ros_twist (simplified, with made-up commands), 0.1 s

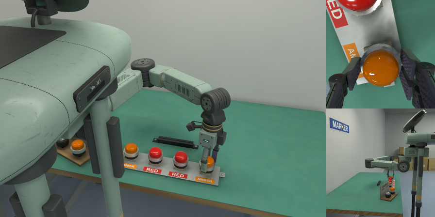R 366 -378 52, -1 0 -100, 97 -26 -1, 54. Base. Camera -377 -400 716, 83 20 -52, 24 -97 1

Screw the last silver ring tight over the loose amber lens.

twist: {linear: {x: 0.000, y: 0.000, z: 0.000}, angular: {x: 0.00, y: 0.00, z: 0.00}}
gripper: {position: 0.043}
cmd_vel: {linear: {x: 0.000, y: 0.000}, angular: {z: 0.00}}
